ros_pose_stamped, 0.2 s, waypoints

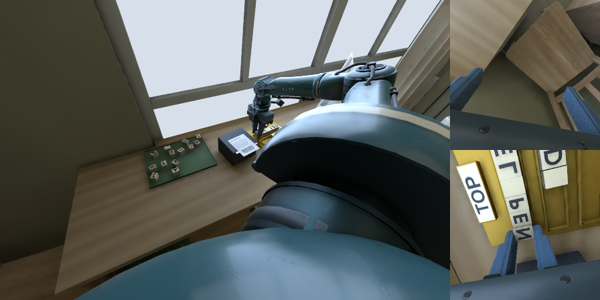R 351 -600 818, -1 -1 -100, -95 31 1, 23. L 549 172 1050, 0 0 -100, 0 100 0, 110. Base. Head -50 45. Camera 82 -62 1291, 46 -54 -71, -76 -65 0
right_pose: {position: {x: 0.3509, y: -0.5997, z: 0.8185}, orientation: {x: 0.586, y: -0.810, z: 0.000, w: 0.006}}
right_gripper: {position: 0.0230}
left_pose: {position: {x: 0.5492, y: 0.1718, z: 1.0497}, orientation: {x: 0.000, y: -1.000, z: 0.000, w: 0.000}}
left_gripper: {position: 0.1100}
base: {forward: 0.0000, left: 0.0000, turn_left: 0.000}
head: {pan: -0.866, tilt: 0.785}

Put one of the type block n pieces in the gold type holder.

right_pose: {position: {x: 0.3509, y: -0.5997, z: 0.8135}, orientation: {x: 0.586, y: -0.811, z: 0.001, w: 0.006}}
right_gripper: {position: 0.0000}
left_pose: {position: {x: 0.5491, y: 0.1718, z: 1.0497}, orientation: {x: 0.000, y: -1.000, z: 0.000, w: 0.000}}
base: {forward: -0.0002, left: -0.0001, turn_left: 0.000}
